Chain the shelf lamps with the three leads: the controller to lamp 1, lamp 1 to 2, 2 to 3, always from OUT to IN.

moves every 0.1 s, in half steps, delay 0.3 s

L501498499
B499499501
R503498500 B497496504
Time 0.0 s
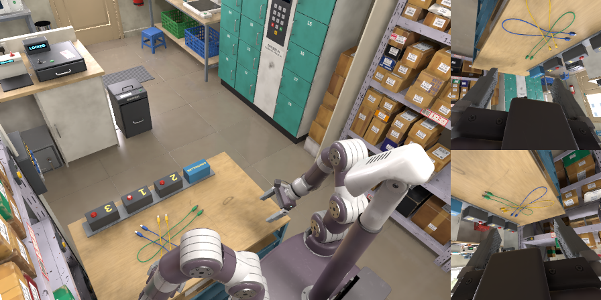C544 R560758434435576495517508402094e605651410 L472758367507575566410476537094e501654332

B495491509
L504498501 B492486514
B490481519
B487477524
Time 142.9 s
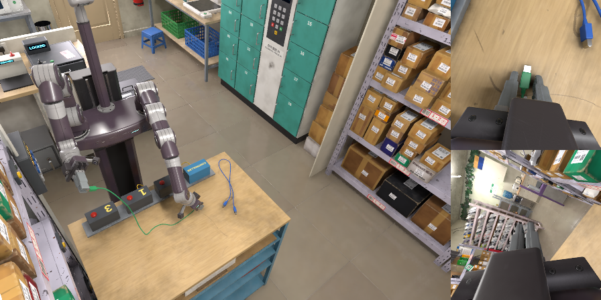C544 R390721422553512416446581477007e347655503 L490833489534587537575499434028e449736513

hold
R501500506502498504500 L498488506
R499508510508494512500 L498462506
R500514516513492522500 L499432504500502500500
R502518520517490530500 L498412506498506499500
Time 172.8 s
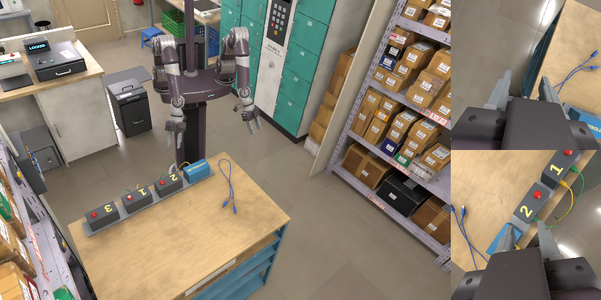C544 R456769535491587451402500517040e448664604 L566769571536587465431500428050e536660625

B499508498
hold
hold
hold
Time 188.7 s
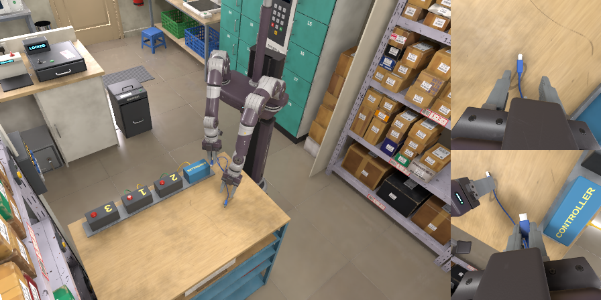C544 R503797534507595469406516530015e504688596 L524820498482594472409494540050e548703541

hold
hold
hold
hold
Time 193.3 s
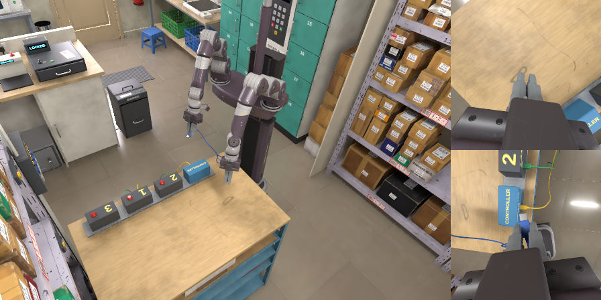C544 R466766565483595475428505569015e494661622 L524784500492591460402500520007e549676553

R420430565495530515500 L511388550494498502500
R422430564495530518500 L510388548493498500500
R424430563496530519500 L508388550493498500500
R433438555495526518500 L507400545494498502500
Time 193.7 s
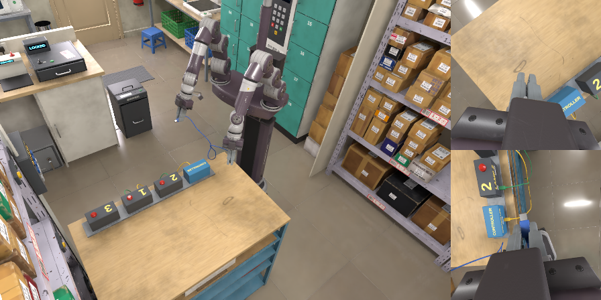C544 R452753577471593476441503581015e494653635 L526763509491589455402500519007e557658570

R447450543495520515500 L507420533496498500500
R466468529496514509500 L504450521497498499500
R484484512 L501478509
L500494500
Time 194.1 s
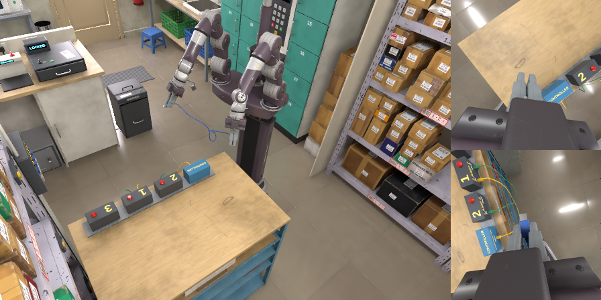C544 R439741588457588479457500590015e496649645 L527742518491587451402500518007e566647586

hold
hold
hold
hold
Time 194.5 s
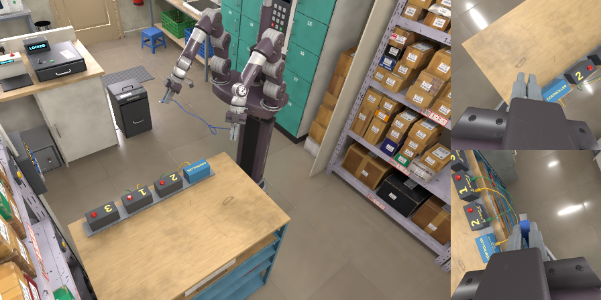C544 R436739589455587480460500591015e496649646 L527739518492586450401500517007e568647588

R504498502 L504498502
L504498502
hold
hold
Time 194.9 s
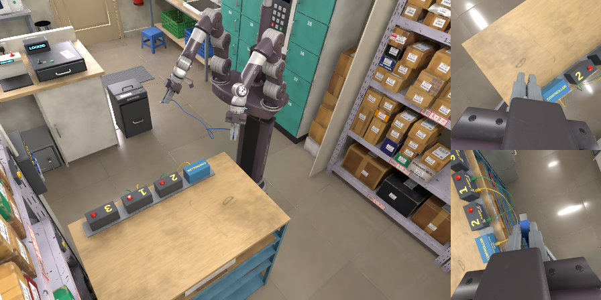C544 R437739590455587480459500591015e496649647 L528739518492586450401500517007e568647588

hold
hold
hold
hold
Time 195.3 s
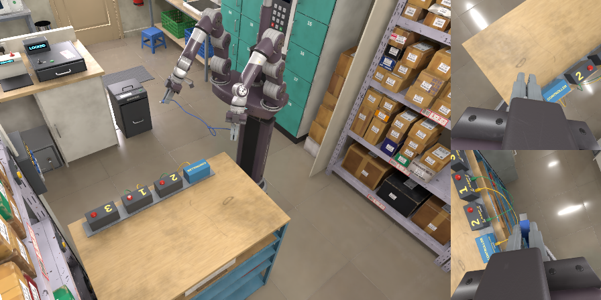C544 R437739590455587480459500591015e496649647 L528739518492586450401500517007e568647588

B500496505
B499487515
B499477527
B499467539
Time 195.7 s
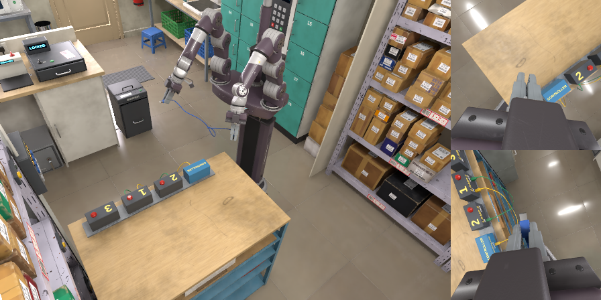C544 R437739589455587480459500591015e496649647 L528739518492586450401500517007e568647589

R494500510 B499459549
B498451559
B499444567
B499439573
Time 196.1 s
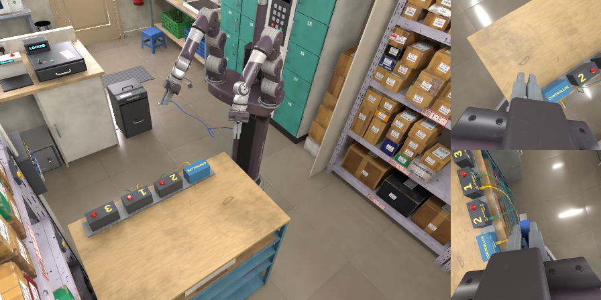C544 R434739584458587474448500585015e487649648 L533739526498586450400500504007e564646598

B500435577
B500433580
B500432581
B500433580
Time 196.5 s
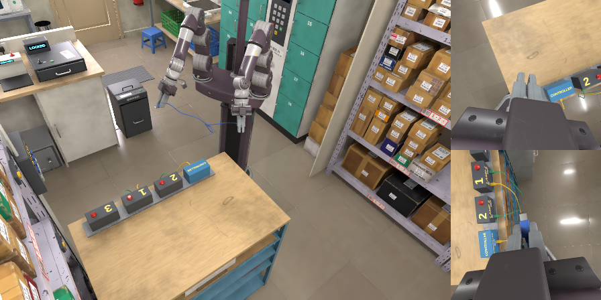C544 R430739576463587466433500574015e469649649 L539739537507586450401500485007e555647616

B500436577
B499440572
B499445565
B499452557
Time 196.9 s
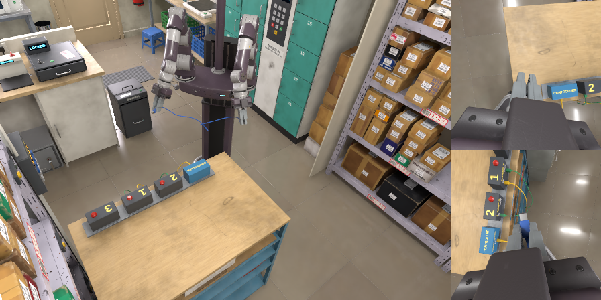C544 R427739565472587459417500556015e448649644 L542739552519586453407500463007e540647632

B499460548
B499469538
B499478527
B499488514
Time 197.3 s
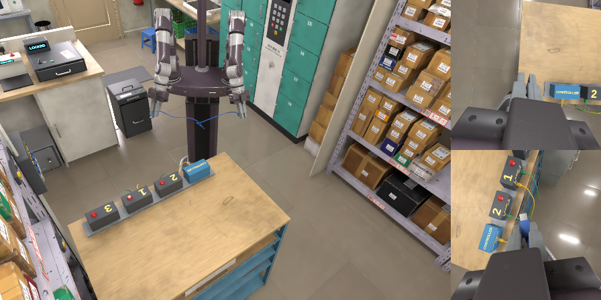C544 R427739556480587455409500541015e434649638 L542739563527586457415500447007e526647642

hold
hold
hold
hold
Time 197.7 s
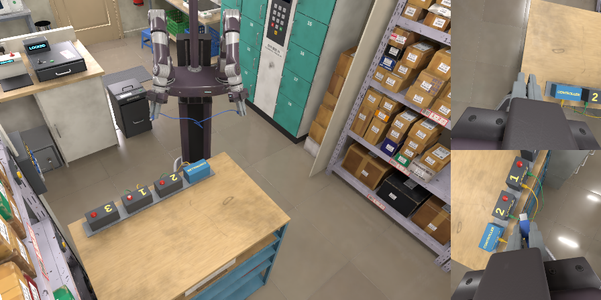C544 R428739554482587454407500537015e430649636 L542739567529586459418500443007e522647645

hold
hold
hold
hold
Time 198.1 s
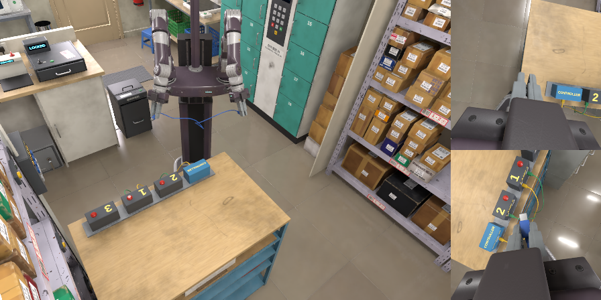C544 R428739554482587454407500537015e430649636 L543739567529586459418500443007e522647645

hold
B501499500
B505493500
B512482500
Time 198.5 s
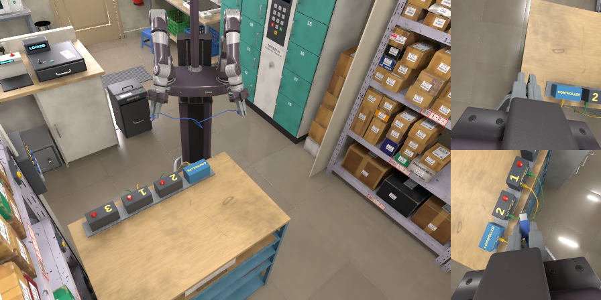C544 R428739554482587454407500537015e430649636 L543739567529586459418500443007e522647645

B520471499
B528462499
B533454499
B536449499
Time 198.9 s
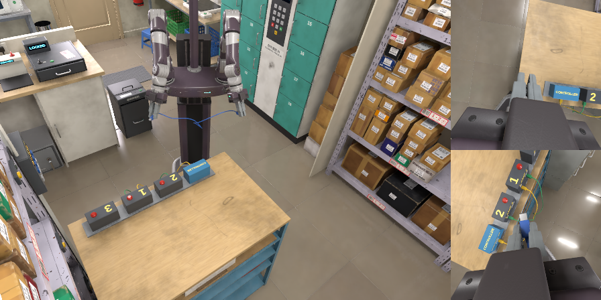C544 R421739548481586453407500537015e424649631 L536739561528586458418500443007e516647639

B537447498
B537448498
B534452499
B530458499
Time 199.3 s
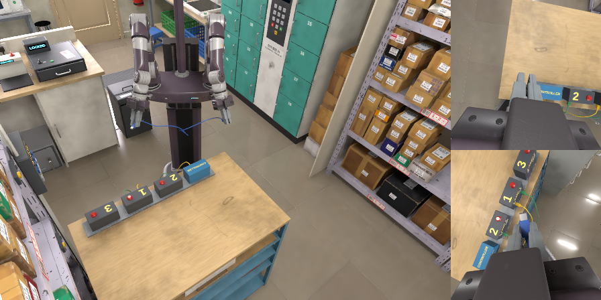C544 R402740532482587454407500537015e405649614 L517739544529586459418500443007e497647622

B524466499
B517475500
B510486500
hold
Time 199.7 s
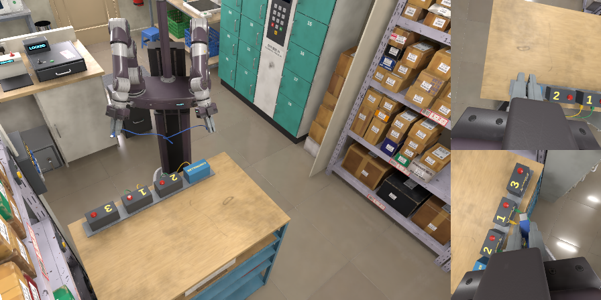C544 R384740517482587454407500538015e388648600 L499739529529586459417501444007e480646608

hold
hold
hold
hold
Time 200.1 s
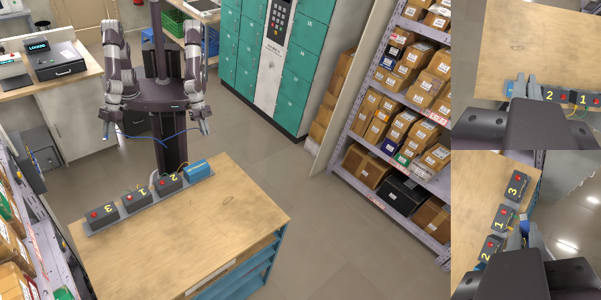C544 R382739515482587454407500538015e385648598 L497739527529586458417500444007e477646605

hold
hold
hold
hold
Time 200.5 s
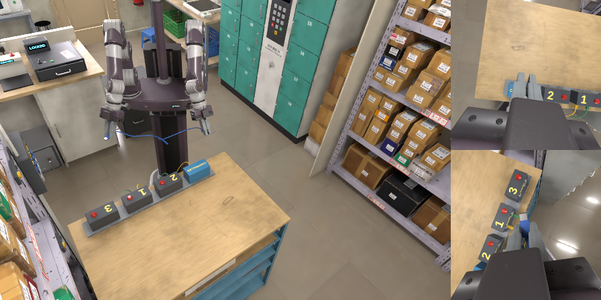C544 R382739514481587454407500538015e385649597 L497739526528586459417500444007e477647605

hold
hold
hold
hold
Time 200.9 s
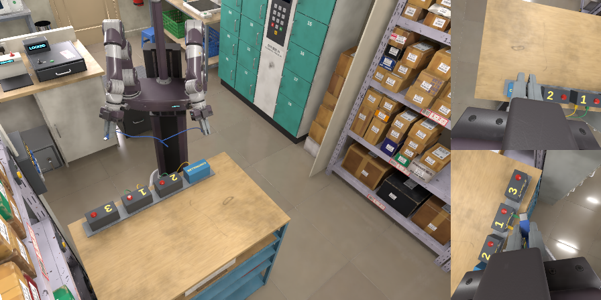C544 R382739515481587454407500538015e385649597 L497739527528586458417500444007e477647605

hold
hold
hold
hold
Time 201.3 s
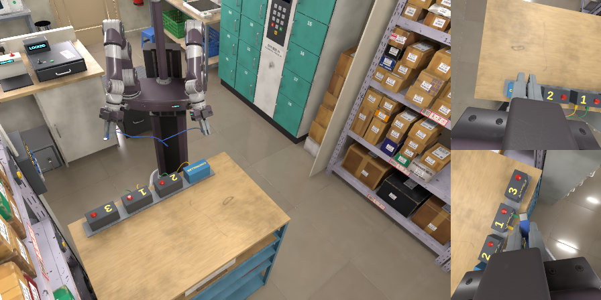C544 R382739515481587454407500538015e385649597 L497739526528586459417500444007e477647605

R489526496502492502500 L473520503498500510500
R474558487503484505500 L444544503496500522500
R463584480505476507500 L420564502492500531500
R459592479507474507500 L414570503489500534500
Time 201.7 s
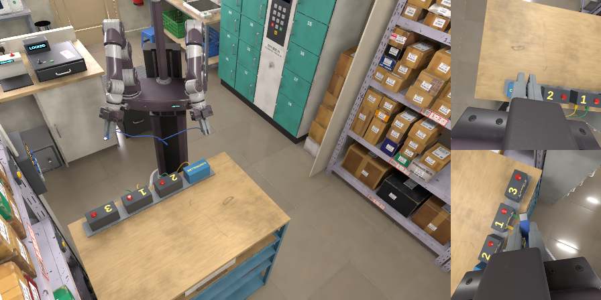C544 R381743514482587454406499534015e385649596 L493742527525587458418496444007e477647604

R466578485505476505500 L423558505489502533500
R476554489502482502500 L441544508490502527500
R483540494502486500500 L453536509492502521500
R485538495502486500500 L457536510492500519500
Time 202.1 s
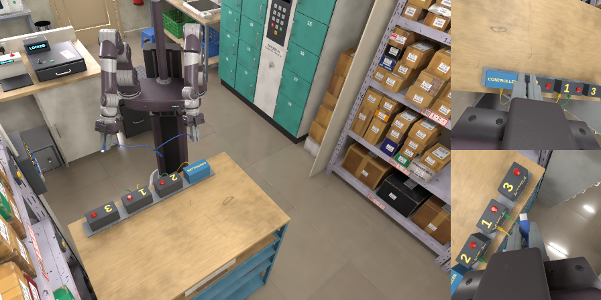C544 R373761509486588455402494518015e382657582 L478755526505588452421475445007e475649598

R481544492502484500500 L453538509491500523500
R475560485502480500500 L438548504488500530500
R469576479504474499500 L422560500485500536500e492574511
R464590478504470499500 L410568502482500539500e487578491
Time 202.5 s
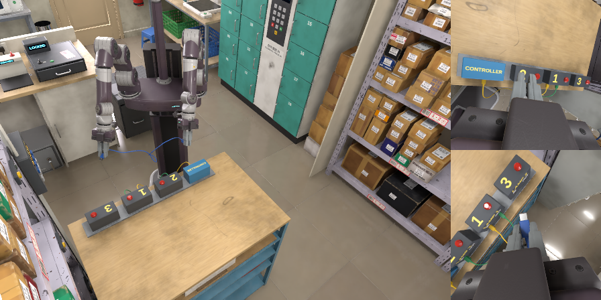C544 R369770507491589456400493506015e379662575 L468762527492584447426459447007e474657599

R460596476503466496500 L405570505479498541500e477574465
R461598472499464496500 L405572503476494540500e467582450
R463598470497464493500e464550466 L406572501472492539500e457598448
R478598469495466493500 L411576504472492537500
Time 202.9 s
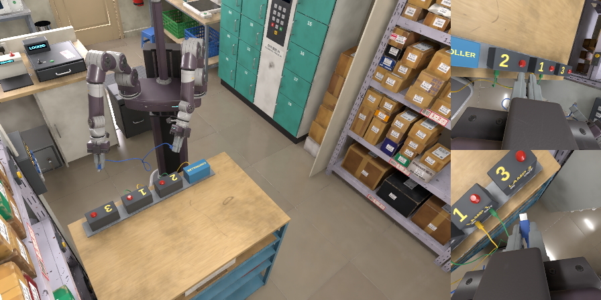C544 R363787503501591458401494487015e369674560 L451775527473574438438438452007e471672596

R493592464495466493500 L418572504470490537500
R510584459493466493500e482560480 L436576503468488534500e438636463
R526574454491468492500 L458582504469486530500
R534564456489472494500 L481576504472486525500
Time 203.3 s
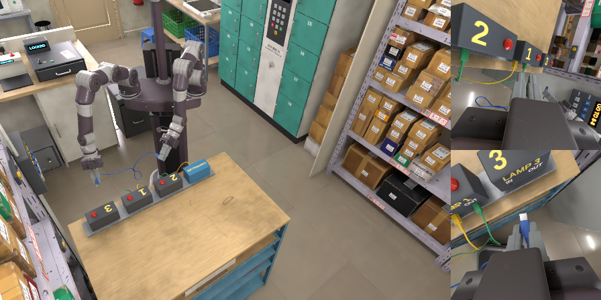C544 R358809496516590459407499462015e359695551 L432791526461552424461416463007e461695587

R532550466491478494500 L497564505476486520500
R520526480495486497500 L505538505485490511500
L505514507493496505500
hold
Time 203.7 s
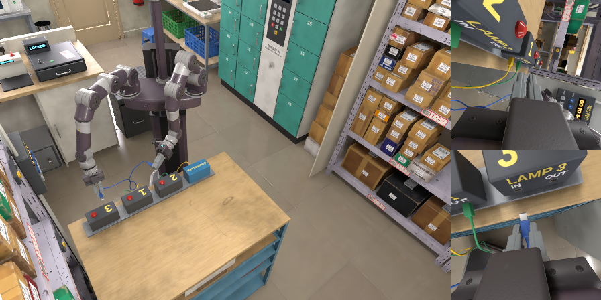C544 R363823487528586458417500444015e358713546 L426807525461528412481404478007e452722584

R502496500498500500500
L502500500
L502500500
hold
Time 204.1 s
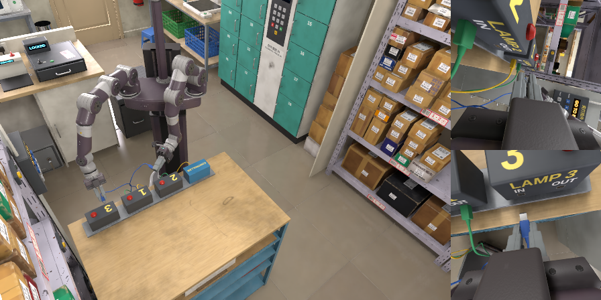C544 R364824486530586458419500442015e358715545 L426809526462525411483403480007e451726584

hold
R504496503
L504498501
R504496501
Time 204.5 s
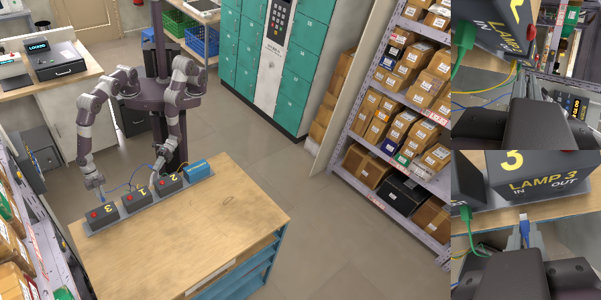C544 R364824486530586458419500442015e358716545 L426809526463525411483403480007e451727584

hold
hold
hold
R510506492505500505500
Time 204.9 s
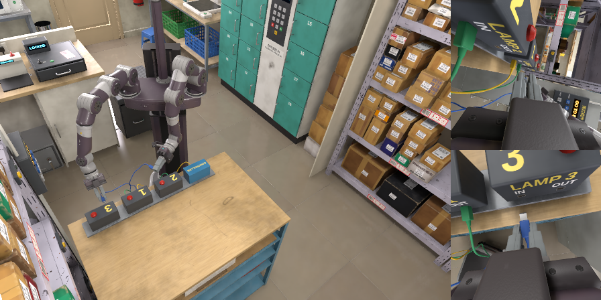C544 R364824486530586458419500442015e358715545 L426809526462525411483403480007e451727584

R519514479509500508500
R520514473507500507500
R517508477503500507500
R516500481501500504500
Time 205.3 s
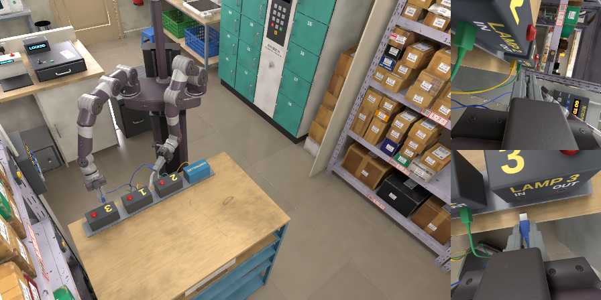C544 R366826484528588461419500442015e361718544 L426809526463525411483403480007e451727584

R513498484
R513496488
R512498490
R510500490
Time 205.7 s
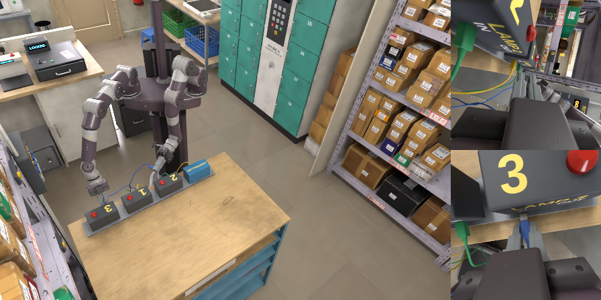C544 R369827479525589463419499442015e364721543 L426809526463525411483403480007e451727584

hold
hold
R510498492
R513498486
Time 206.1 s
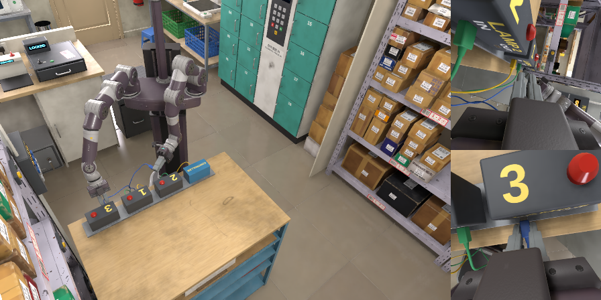C544 R370827478525589463419499442015e365722543 L426809526462525411483403480007e451727584

R518498481
R519496477
R519496477
R517496479
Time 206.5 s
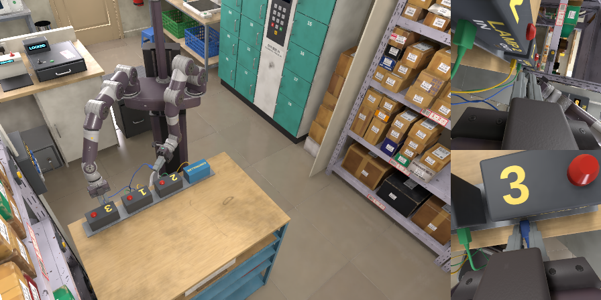C544 R370827477524590463418499442015e366723543 L426809526462525411483403481007e451727584

hold
hold
R519496475
R522496472
hold
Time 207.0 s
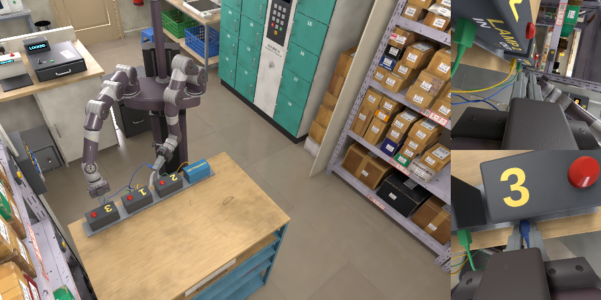C544 R371827477524590464418499442015e367724543 L426809527462524411483403481007e451727584

hold
hold
hold
R507496493
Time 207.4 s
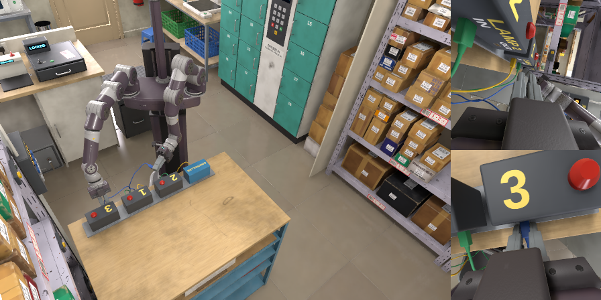C544 R371827476524590464418499442015e367724543 L426809527462524411483403481007e452727584

R499496506
R498496510
hold
hold
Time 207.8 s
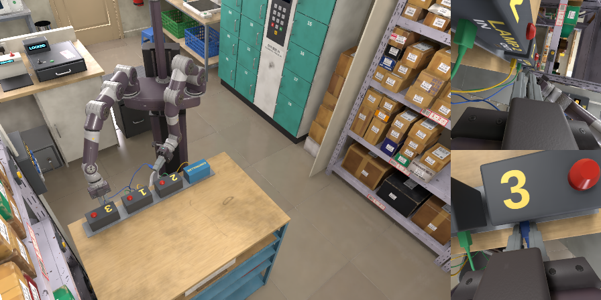C544 R371827476525589463418499442015e366723542 L427809525463525411483403480007e452727584

hold
hold
hold
hold
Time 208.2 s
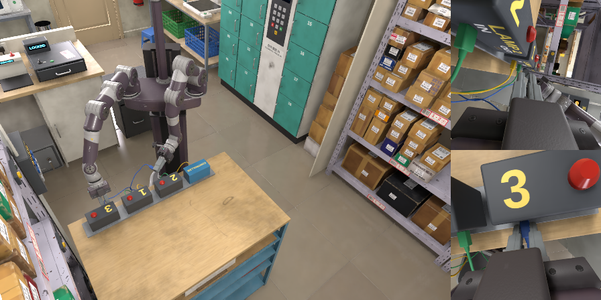C544 R371827476525589462418498442015e366722543 L427809526463525411483403480007e451726584

R498494510
hold
hold
hold
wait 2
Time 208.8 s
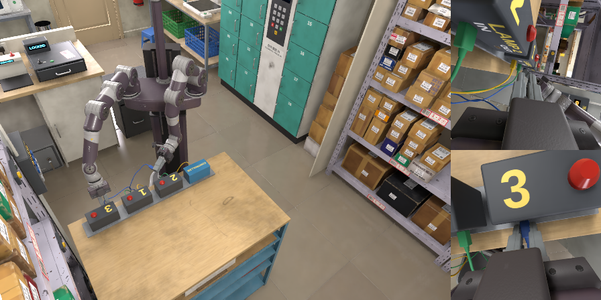C544 R371827476525589462419499442015e366722543 L426809526463525411483403480007e451726584

R501496504
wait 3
R502498502
hold
hold
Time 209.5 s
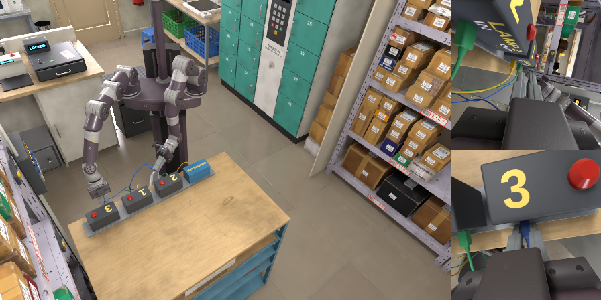C544 R371827476525589462419499442015e366723543 L426809526462525411483403480007e451726584

hold
R502498502500500500525
hold
hold
hold
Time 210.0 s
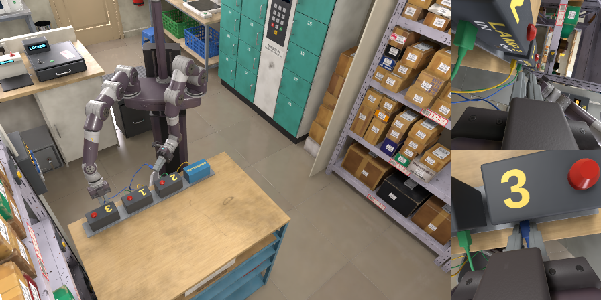C544 R371827476525589462419499442015e366723543 L426809526462525411483403480007e451727584

R501494504
R494472517
R487448532
R503434554503496496500
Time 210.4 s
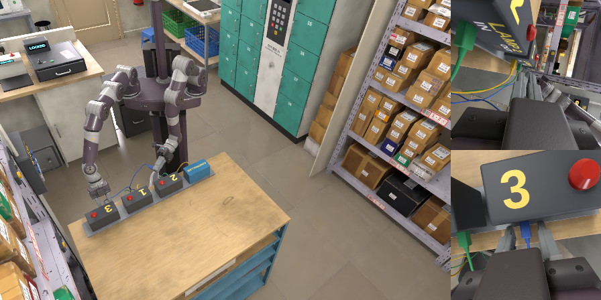C544 R371827476525589463419499442040e366723543 L426809526463525411483403480007e451727584

R528434575508492491500
R551438592510490490500
R564442599513488488500
R567444601513486488500
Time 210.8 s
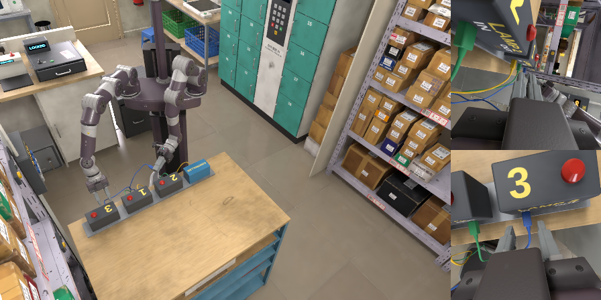C544 R372815486528589465420502440040e364707545 L426809526462525411483403480007e451727584

R567446601511486488500
R567444601509486487500
R569444602507486487500
R569446602507486487500
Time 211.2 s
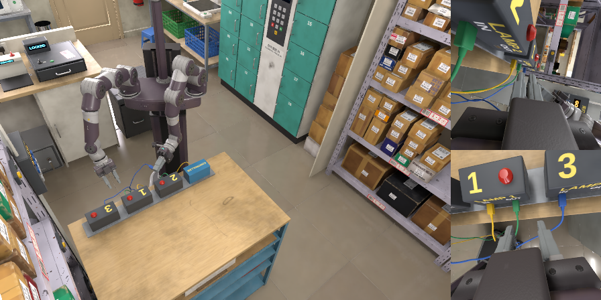C544 R383805503536589473425511435040e368690550 L426809526462525411483403480007e451727584

R569450600506488489500
R572468588506488489500
R575494572506488489500
R563520543504490491500
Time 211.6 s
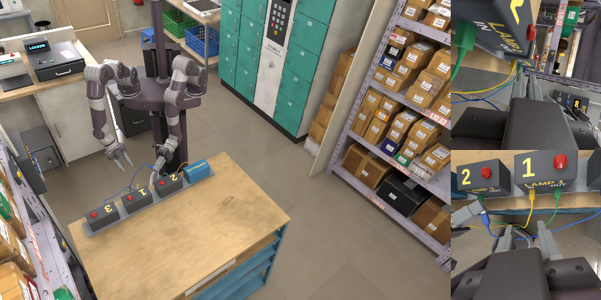C544 R396794523546587480432519429040e374677557 L426809526462525411483403480007e451727584

R544538515
R524530501
hold
hold
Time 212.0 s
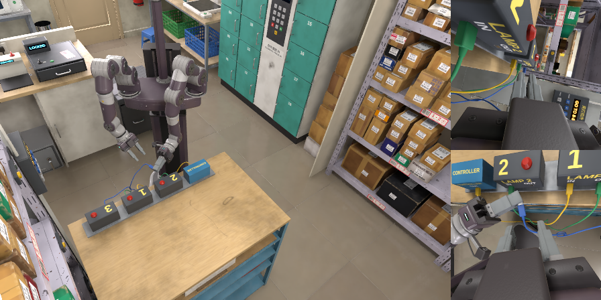C544 R410795534552584486438525426040e381679555 L427809526463525411483403480007e451727584

hold
hold
hold
R502500500
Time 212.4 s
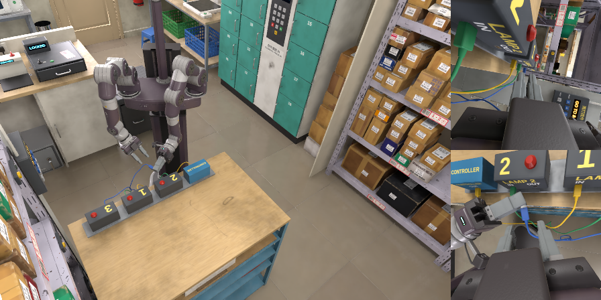C544 R412798534552584486439526425040e382681555 L426809526462525411483403480007e451727584

hold
R502500502
hold
hold
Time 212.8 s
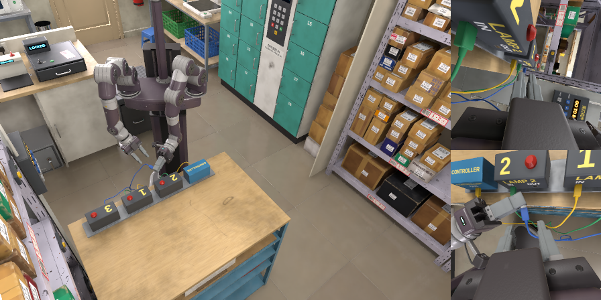C544 R412798534552584486439526425040e382681555 L426809526462525411483403480007e451727584

R514522501498498500490
R527544497
R531548496498498498500
R527538495
R523530497
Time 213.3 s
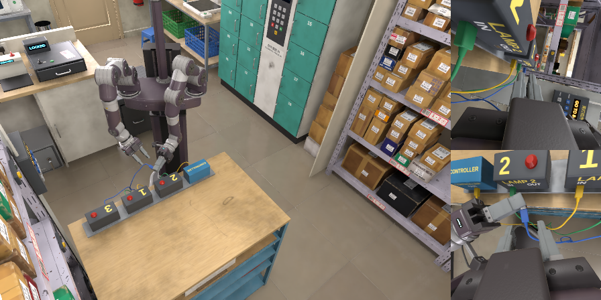C544 R414803534553584486440526425030e384686552 L426809526463525411483403480007e451727584

R519524498
R513512498
hold
R502498502
